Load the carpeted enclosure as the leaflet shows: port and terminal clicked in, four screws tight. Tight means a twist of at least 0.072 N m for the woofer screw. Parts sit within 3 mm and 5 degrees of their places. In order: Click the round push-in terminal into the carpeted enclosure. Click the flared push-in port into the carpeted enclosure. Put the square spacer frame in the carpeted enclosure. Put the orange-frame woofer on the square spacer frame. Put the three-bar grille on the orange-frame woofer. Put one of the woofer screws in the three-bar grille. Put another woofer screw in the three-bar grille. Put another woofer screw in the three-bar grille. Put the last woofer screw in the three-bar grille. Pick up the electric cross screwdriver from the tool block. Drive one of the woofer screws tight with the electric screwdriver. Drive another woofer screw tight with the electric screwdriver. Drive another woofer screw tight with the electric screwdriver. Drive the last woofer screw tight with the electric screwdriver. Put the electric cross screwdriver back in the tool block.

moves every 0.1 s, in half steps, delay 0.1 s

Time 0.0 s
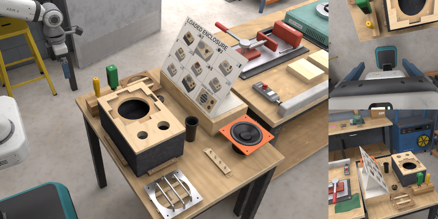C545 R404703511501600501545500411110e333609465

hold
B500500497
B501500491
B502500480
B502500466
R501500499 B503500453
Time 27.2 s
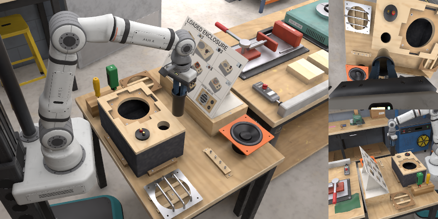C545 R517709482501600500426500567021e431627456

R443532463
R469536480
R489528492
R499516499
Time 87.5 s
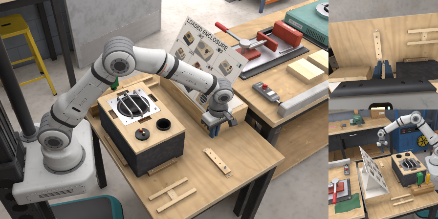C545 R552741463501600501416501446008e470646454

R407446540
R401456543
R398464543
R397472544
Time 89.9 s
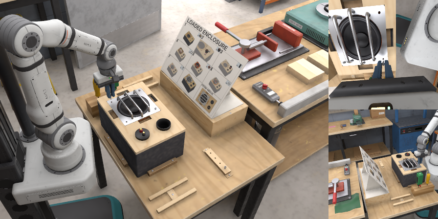C545 R449734507500600501416501446008e405624445

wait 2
R499512501
R497524503
R500528503
R500526500
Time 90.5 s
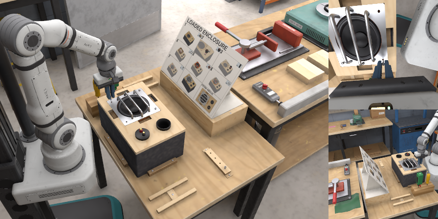C545 R449737507500600501416501446008e406624446

R500524500
R500522500
R500514500
hold
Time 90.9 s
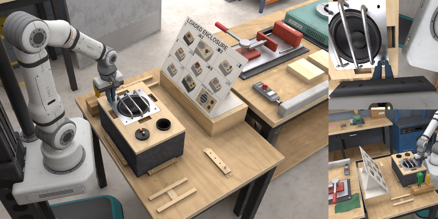C545 R449742507500600501416501446008e408624450

hold
R500500500500500500510
R500500500500500500509
hold
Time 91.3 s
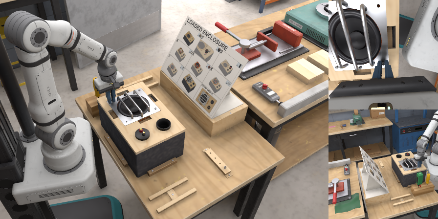C545 R449743507500600501416501446009e408624450

hold
hold
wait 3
R500476500
R506450497500500500505
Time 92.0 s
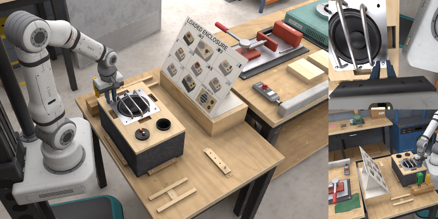C545 R449743507500600501416501446017e408624450

R523434489
R545438480
R571450469
R586466459
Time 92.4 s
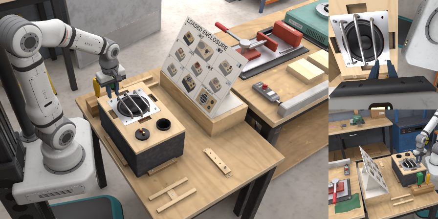C545 R454731505501600501416501446022e404624444

R596480454
R600492453
R602500451
R603506450
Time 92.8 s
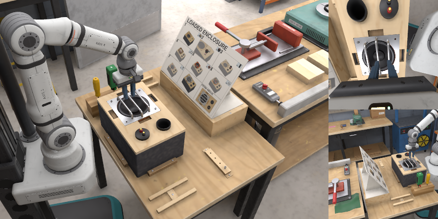C545 R472726496500600501416501446022e407624448

R603510453
R603514453
R602514451
R602514451
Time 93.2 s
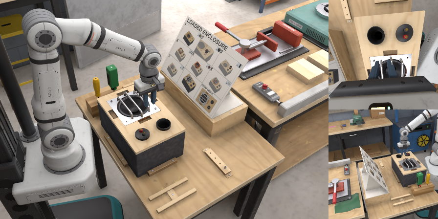C545 R493727487500600501416501446022e419625454

R602514451
R602516451500500500500
R602516451
R602516451
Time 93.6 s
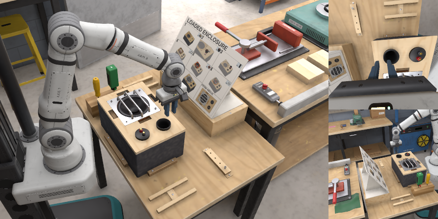C545 R514729477500600501416500446022e435628456

R600516453
R600520453
R600528453
R599534454499500499500
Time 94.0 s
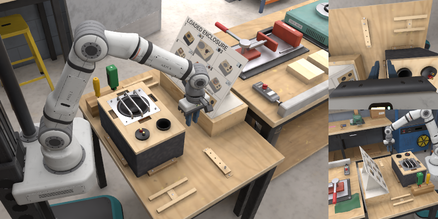C545 R535732467500600501416500446022e453635455

R593544457
R589552459
R582564463
R573574466
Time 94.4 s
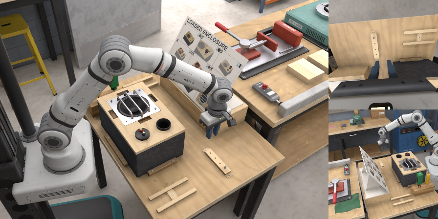C545 R554740458500600501416500446022e470646452

R561586473
R548594477
R534600486
R521602490
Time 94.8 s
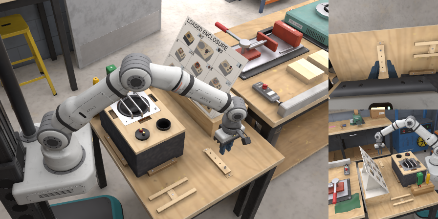C545 R567757451500600500416500446022e484660450

R510586496
R503566497
R500544500
R499530501
